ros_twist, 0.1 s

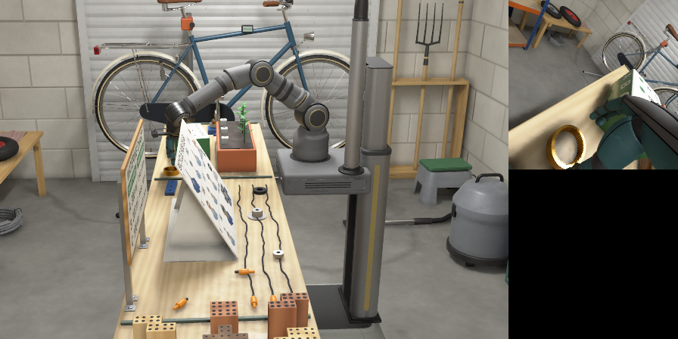R 561 62 55, 0 0 -100, 18 -98 0, 69, tips 13 -1 104, 20 80 105, 6 80 105. Base. Camera 387 2122 766, -5 -94 -34, -100 6 0

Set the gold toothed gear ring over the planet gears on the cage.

twist: {linear: {x: 0.000, y: -0.001, z: -0.010}, angular: {x: 0.00, y: 0.00, z: 0.00}}
gripper: {position: 0.069}
thumb: {thumb_x: 0.000, thumb_y: 0.000, thumb_z: 0.000}
index: {index_x: 0.000, index_y: 0.000, index_z: 0.000}
middle: {middle_x: 0.000, middle_y: 0.000, middle_z: 0.000}
cmd_vel: {linear: {x: 0.000, y: 0.000}, angular: {z: 0.00}}
